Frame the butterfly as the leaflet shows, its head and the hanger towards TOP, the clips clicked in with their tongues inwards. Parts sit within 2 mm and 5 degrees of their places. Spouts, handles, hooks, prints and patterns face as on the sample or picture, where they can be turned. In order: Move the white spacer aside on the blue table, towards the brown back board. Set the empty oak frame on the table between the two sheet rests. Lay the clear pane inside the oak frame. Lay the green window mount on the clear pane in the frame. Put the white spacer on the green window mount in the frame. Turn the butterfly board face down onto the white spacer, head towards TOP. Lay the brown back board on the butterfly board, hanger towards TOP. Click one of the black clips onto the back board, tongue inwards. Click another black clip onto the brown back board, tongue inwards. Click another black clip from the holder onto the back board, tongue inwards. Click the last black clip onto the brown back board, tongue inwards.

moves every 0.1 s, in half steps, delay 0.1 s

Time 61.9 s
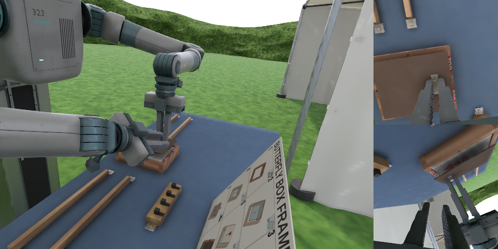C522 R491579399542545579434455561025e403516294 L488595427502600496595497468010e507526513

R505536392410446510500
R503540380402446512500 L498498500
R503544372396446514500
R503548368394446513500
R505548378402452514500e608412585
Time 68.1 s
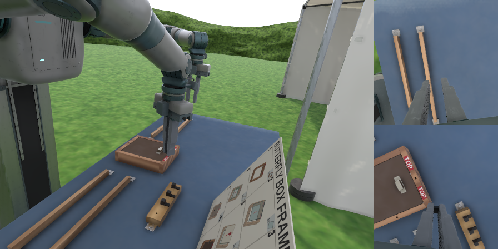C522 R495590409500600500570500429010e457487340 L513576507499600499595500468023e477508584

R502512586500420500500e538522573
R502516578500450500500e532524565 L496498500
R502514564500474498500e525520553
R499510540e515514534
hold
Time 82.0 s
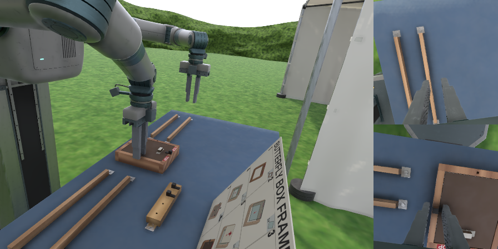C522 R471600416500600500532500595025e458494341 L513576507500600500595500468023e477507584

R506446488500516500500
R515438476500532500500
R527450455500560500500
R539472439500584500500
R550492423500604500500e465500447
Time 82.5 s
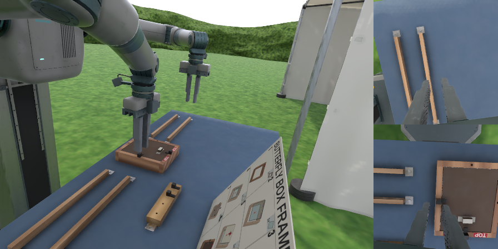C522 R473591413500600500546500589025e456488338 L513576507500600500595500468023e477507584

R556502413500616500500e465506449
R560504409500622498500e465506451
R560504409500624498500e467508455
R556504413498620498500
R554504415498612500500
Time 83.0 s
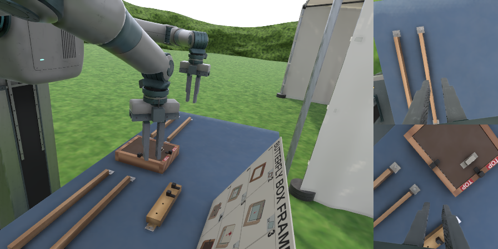C522 R484591397500600501595500530025e449489327 L513576507500600500595500468023e477507584

R552510417498590500500
R552516419500566498500
R544520431500538498500
R533518447
R519512468
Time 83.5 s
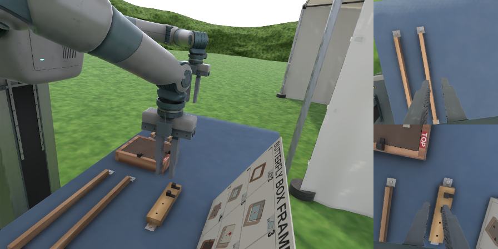C522 R496593380500600500595500470025e444492321 L513576507500600500595500468023e476507584

hold
hold
hold
hold
R498510498
R500520498
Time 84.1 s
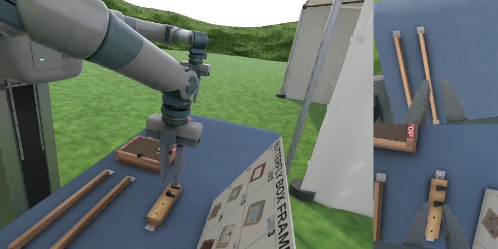C522 R498595376500600500595500468025e443493320 L513576507500600500595500468023e476507584

R500532498
R500538498
R498538500e510520510
R496534500 Le504498496
R496522500
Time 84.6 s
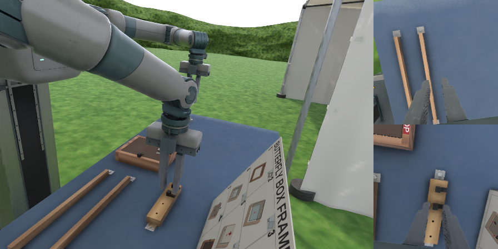C522 R498602376500600500595500468025e445497322 L513576507500600500595500468023e476508584

hold
hold
hold
R498500498500500500475
hold
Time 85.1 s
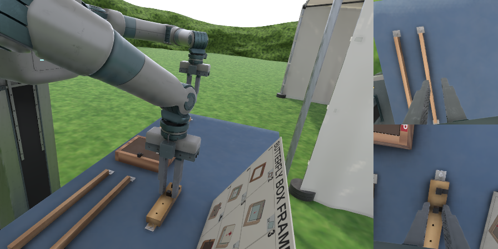C522 R498604376500600500595500468025e445498322 L513576507500600500595500468023e476507584

hold
R498498500
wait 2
R498482500
R496462502
R490432512
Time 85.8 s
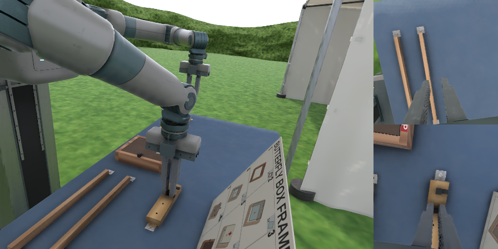C522 R498603376500600500595500468010e445497322 L513576507500600500595500468023e476507584

R477414529
R454424567
R430450602
R411478630
R405492640
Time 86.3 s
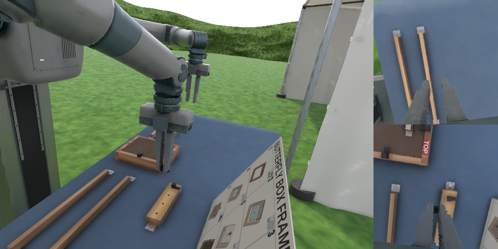C522 R489590390501600500595499468010e447489325 L513576507500600500595500468023e476507584

R401498644e556494577
R401500646
R401500646
R401502644
R407506632
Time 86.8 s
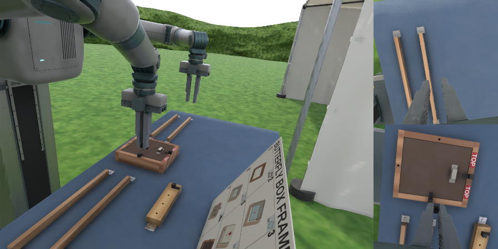C522 R472590417501600499595499468010e456488339 L513576507500600500595500468023e477507584

R417512618
R436514590e538522591
R454514565
R473510537
hold
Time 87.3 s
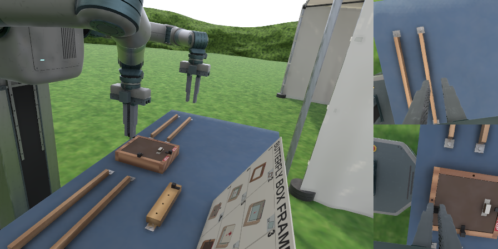C522 R457593438500600500595500468010e466492361 L513576507500600500595500468023e477507584

hold
hold
hold
R498506500
R496514500
R496520500
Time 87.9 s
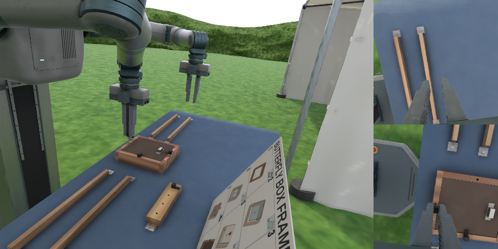C522 R457594439500600500595500468010e467493361 L513576507500600500595500468023e477507584

R496522500500502500500
R498520500
R498518498
R498518498
R498522498
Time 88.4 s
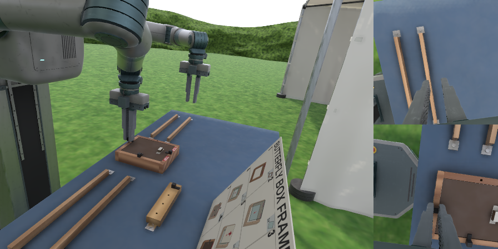C522 R457598439500600500594500467010e467496362 L513576507500600500595500468023e477507584

R498526500
R498528500
R498530500
R498536500
hold
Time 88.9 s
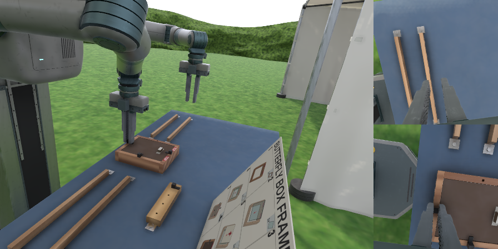C522 R457600439500600500594499467010e467499362 L512575507500600500595500468023e477507584

R498534500
R498518500
R498502500
R498496500e500492498
R498490500
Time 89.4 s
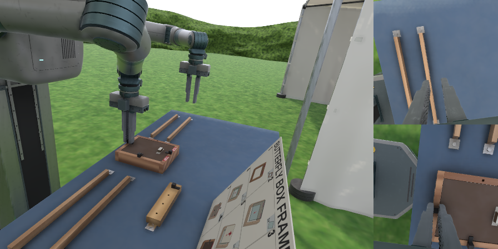C522 R457600439500600500594500467010e467499362 L513576507500600500595500468023e477507584

hold
hold
hold
hold
hold
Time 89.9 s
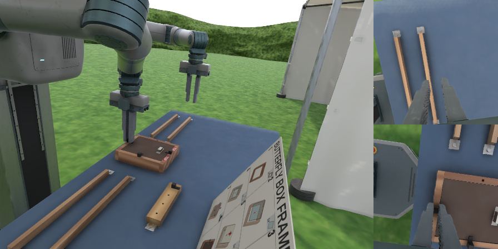C522 R457599439499600500594501467010e467497362 L513576507500600500595500468023e477507584

R498502498
R498506498
R498506498
R498504500500500498515
hold
hold
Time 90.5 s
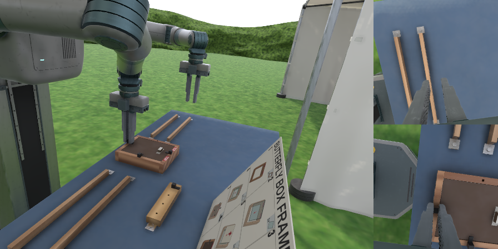C522 R457600439500600500594500467012e467498362 L513576507500600500595500468023e477507584

hold
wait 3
R498486498
R500470494
R515448478
R531438457
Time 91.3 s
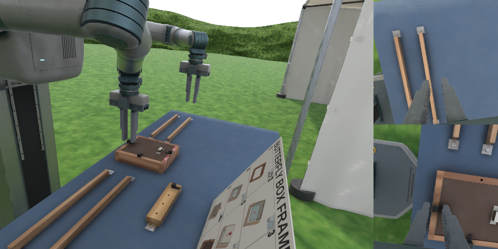C522 R457598439500600500594500467025e467497362 L513576507500600500595500468023e477507584

R558450425
R576472402e458468405
R591490384e454482405
R597500378e452490407
R599502376
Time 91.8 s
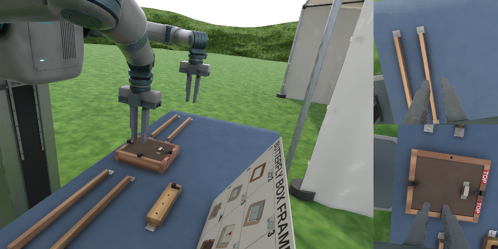C522 R473591420500600500594500467025e459489343 L513576507500600500595500468023e477507584

R599504376
R597504376
R595506378
R587512388
R574516402e483518474
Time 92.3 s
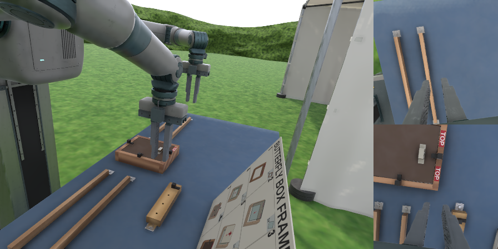C522 R491592398500600500594500467025e452490331 L513576507500600500595500468023e477507584

R556518425
R539516447
R523510471
hold
hold
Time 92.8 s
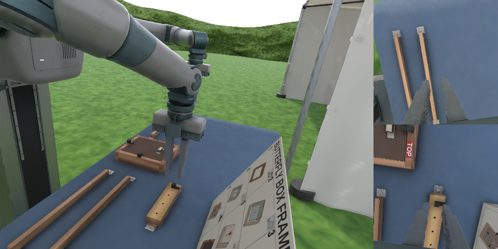C522 R501595385500600500594500467025e449493327 L513576507500600500595500468023e476507584

hold
hold
R498510500500498500500
R498522500
R496534500
R496538500
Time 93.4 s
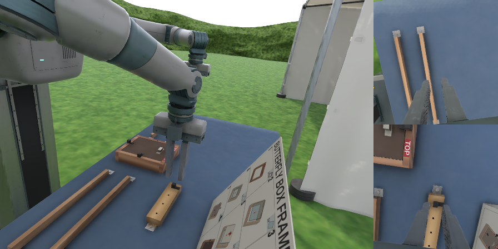C522 R501598385500600500595500468025e449495327 L513576507500600500595500468023e477507584

R498538500
R498532498
R498522498
hold
hold
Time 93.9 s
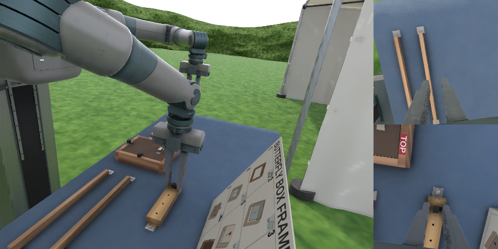C522 R501604385500600500595500468025e450499328 L513576507500600500595500468023e477507584

hold
R498498500500500500475
hold
hold
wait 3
R498482498
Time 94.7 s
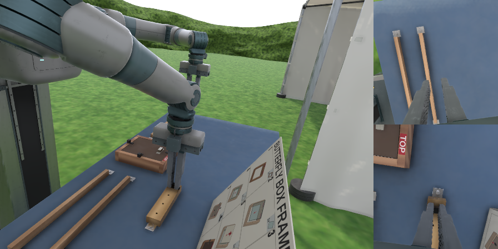C522 R501604385500600500595500468010e450499328 L513576507500600500595500468023e477507584

R498460500500502500500
R496430510500508500500
R489412526500522500500e502442508
R479426558500548500500
R470452589500574500500
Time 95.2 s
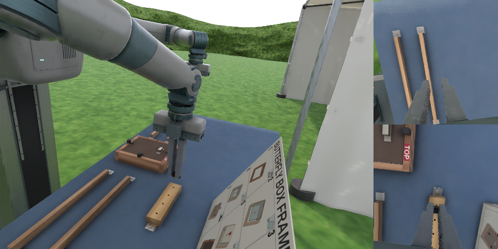C522 R500592389500600500591500458010e450491328 L513576507500600500595500468023e476507584

R461480615500594500500
R459494629500604500500
R457498635500610500500e552494589
R457498637500612500500e552492597
R457498637500614500500
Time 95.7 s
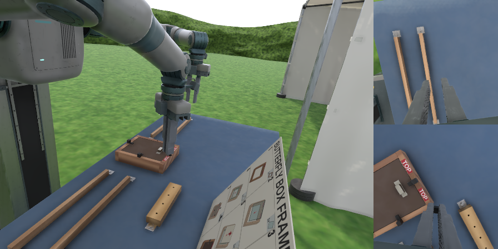C522 R494590411500600499549499413010e457489340 L513576507500600500595500468023e477507584

R455498635500612500500
R457502633502606498500
R459508625502588498500
R463512611502564498500
R470514589500538500500
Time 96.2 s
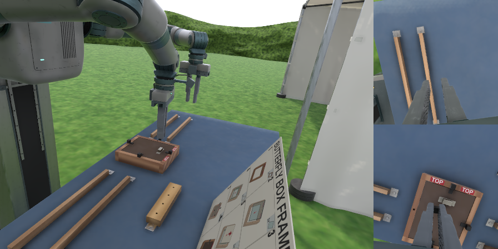C522 R485591440500600499476500403010e467489365 L513576507500600500595500468023e477507584

R476514565
R485510538500508500500
hold
hold
R498498500502500500500
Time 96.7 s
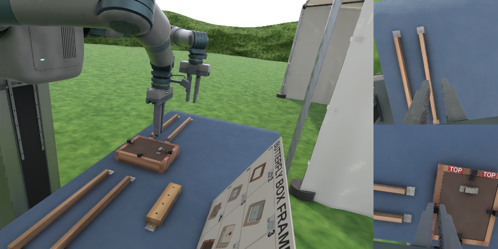C522 R482593449500600499468499405010e469491372 L513576507500600500595500468023e477507584

hold
hold
R498502498
R498510498
R498518498
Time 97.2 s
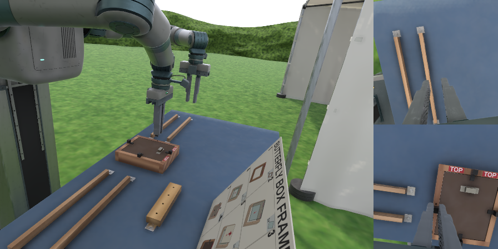C522 R482593449500600500468500405010e469491372 L513576507500600500595500468023e477507584

R498522498
R498520500
R498518500
R498518500
R498522498
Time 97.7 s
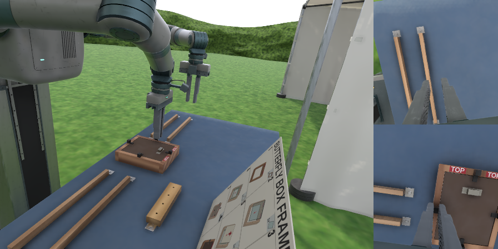C522 R482598449500600500468500405010e470494373 L513576507500600500595500468023e477507584

R498524498
R498526498
R498528500e502518506
R498534498e502522506
R498536498e502522506
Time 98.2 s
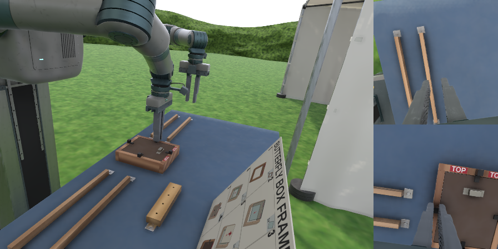C522 R482600449500600500468500405010e470496373 L512575507500600500595500468023e477507584

hold
R496522498
R496506498
R496496498
R496490498
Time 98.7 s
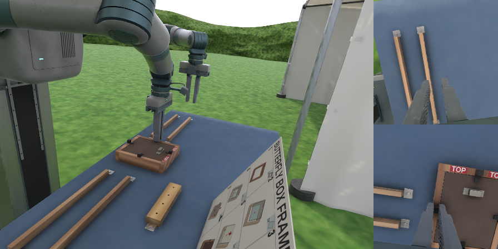C522 R482600449500600500468500405010e470496373 L513576507500600500595500468023e477507583

hold
hold
R498490500
hold
hold
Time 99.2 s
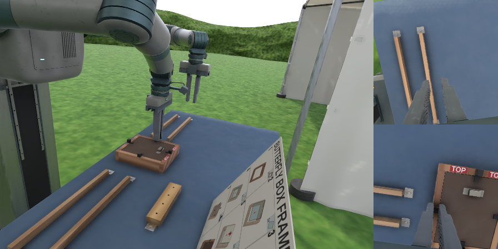C522 R482599449500600501468501405010e470495372 L513576507500600500595500468023e477506584

hold
R496502498
R496506498
R496506498
R498502498498500500515
hold
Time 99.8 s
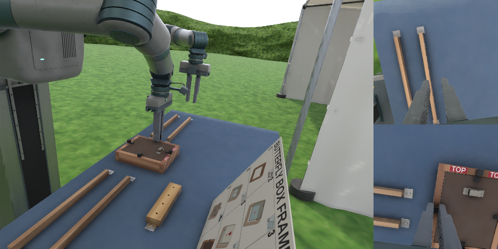C522 R482600449500600500468500405010e470495373 L513576507500600500595500468023e477506584

hold
hold
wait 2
R496484500
R496466498
R496428494
